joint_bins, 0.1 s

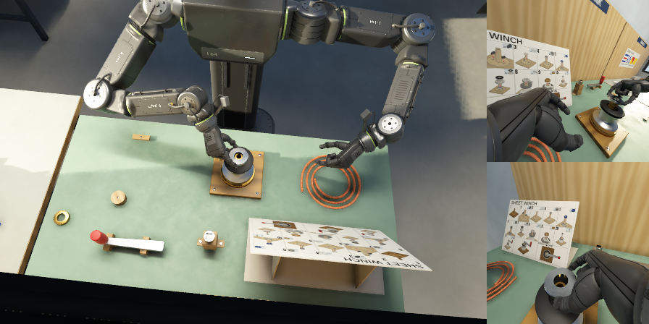R joints 52 36 -68 134 30 -70 99, 416 39 932, -3 64 -77, 100 5 0, 30, tips 12 14 104, 14 76 106, 5 38 53, -8 36 47, -18 35 42. L joints 101 97 -117 112 149 -44 -16, 398 292 950, -21 -80 -57, -97 26 -1, 25, tips 13 -13 105, 13 -65 106, 6 -37 62, -8 -34 55, -18 -33 50. Torso joints 672. Camera 840 64 1819, -41 0 -91, -9 100 4

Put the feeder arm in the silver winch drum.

130 128 128 127 134 129 124 49 128 128 128 128 128 128 128 128 128 128 128 128 128 128 128 128 128 128 128 128 128 128 81 128 128 128 128 128 128 128 128 128 128 128 128 128 128 128 128
